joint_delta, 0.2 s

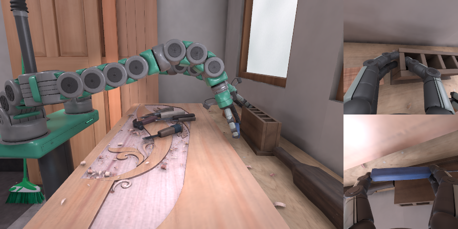R joints 26 27 -18 -4 -4 30 -68, 932 -234 89, 41 -8 -91, 22 98 1, 121, tips 0 -69 146, 12 68 147, -12 68 147. L joints -13 26 1 3 4 13 101, 1039 -12 119, 77 -21 -60, -9 -97 23, 9, tips 0 14 145, 12 -11 147, -12 -13 147. Camera 756 -955 333, -9 96 -26, 100 9 -1

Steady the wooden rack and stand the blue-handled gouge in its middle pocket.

R491492504506493512587485t500511503i500490503m500491502 L501499500501502499499491t500490496i500509497m500509497
